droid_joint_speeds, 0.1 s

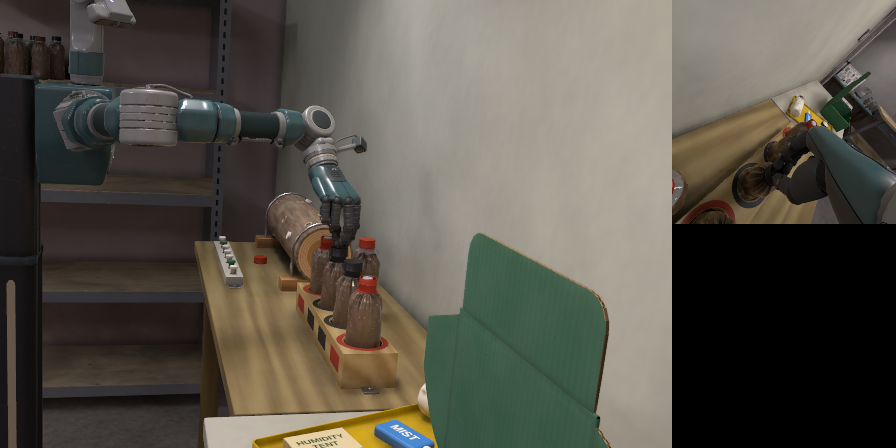R joints 111 69 -112 92 -120 90 -86, 546 -477 187, 0 -1 -100, 32 -95 1, 3, tips 15 38 123, 23 56 125, 6 56 125, -10 40 66, -22 39 60. Torso joints 735. Base. Camera 201 -1799 489, 24 95 -20, 97 -23 7

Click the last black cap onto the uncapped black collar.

[-0.06, -0.02, -0.01, -0.03, -0.01, -0.06, 0.03, 0.93, 0.001, 0.015, -0.005, -0.002, -0.015, -0.004, 0.000, 0.000, 0.000, 0.000, 0.000, 0.000, 0.000, 0.000, 0.000, -0.001, 0.000, 0.000, 0.00]
